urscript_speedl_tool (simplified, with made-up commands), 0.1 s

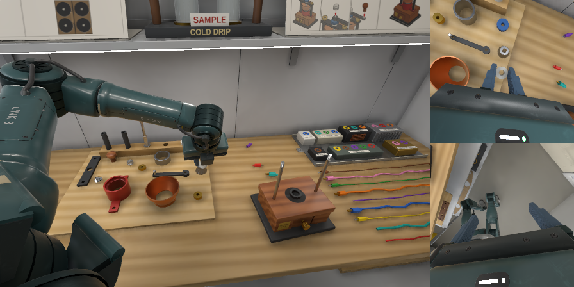R 394 178 -43, 0 100 0, 82 0 -57, 110. L -37 394 466, -10 88 46, 98 1 21, 25. Base. Head 35 35. Camera 1258, 0 58 82, 100 0 0

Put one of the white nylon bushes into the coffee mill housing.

right: speedl(in_tool([0.000, 0.000, 0.000, 0.00, 0.00, 0.00]), a=5)
right: rq_move(0)
left: speedl(in_tool([-0.202, 0.135, -0.134, 0.00, 0.00, 0.00]), a=5)
left: rq_move(255)
set_base([0.000, 0.000, 0.00])
set_head([0.00, 0.00])
